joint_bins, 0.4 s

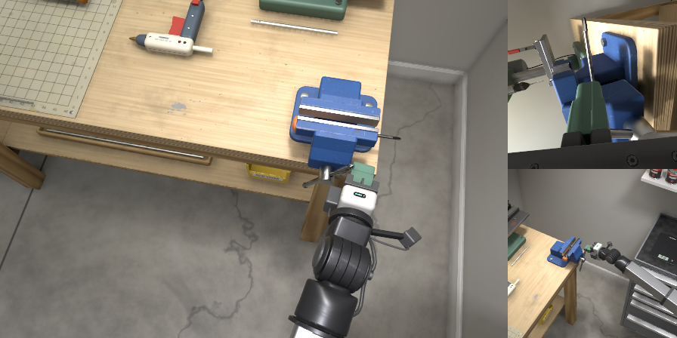R joints 56 97 227 237 8 -23 -101, 604 -967 93, 59 -76 -28, -20 19 -96, 0. Camera 473 -676 790, 32 -18 -93, -55 -83 -3

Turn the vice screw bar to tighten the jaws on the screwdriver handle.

125 130 127 127 121 127 135 0
